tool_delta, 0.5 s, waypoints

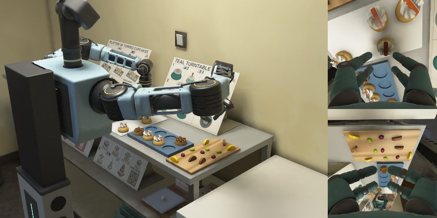R 162 609 1389, -18 96 21, -75 0 -66, 18, tips 19 -17 109, 19 17 109, -19 17 109, -19 -17 109. L -93 704 1711, 0 100 -1, 91 0 41, 43, tips 19 30 131, 19 -29 131, -19 -29 131, -19 30 131. Base. Camera 774, -1 37 93, 100 1 0

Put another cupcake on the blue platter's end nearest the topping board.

R500500500500500500501t500500500i500500501m500500501r500500501 L521507504500501504500t500500500i500500500m500500500r500500500 B500500500
